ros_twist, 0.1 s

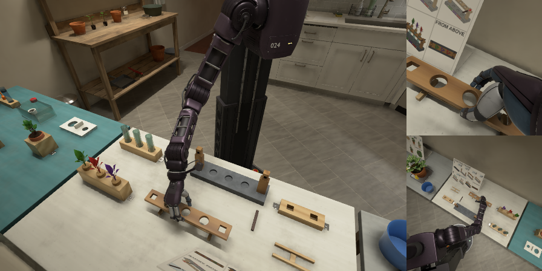R 407 -471 63, 26 26 -93, 70 -72 0, 44, tips 13 11 104, 20 67 105, 6 67 105, -8 34 48, -18 34 44. Base. Camera 774 -529 724, -71 24 -66, 33 95 0

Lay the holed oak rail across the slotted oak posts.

twist: {linear: {x: -0.022, y: 0.055, z: 0.064}, angular: {x: 0.00, y: 0.00, z: 0.00}}
gripper: {position: 0.029}
thumb: {thumb_x: 0.000, thumb_y: 0.000, thumb_z: 0.000}
index: {index_x: 0.000, index_y: 0.000, index_z: 0.000}
middle: {middle_x: 0.000, middle_y: 0.000, middle_z: 0.000}
ring: {ring_x: 0.000, ring_y: 0.000, ring_z: 0.000}
little: {little_x: 0.000, little_y: 0.000, little_z: 0.000}
cmd_vel: {linear: {x: 0.000, y: 0.000}, angular: {z: 0.00}}
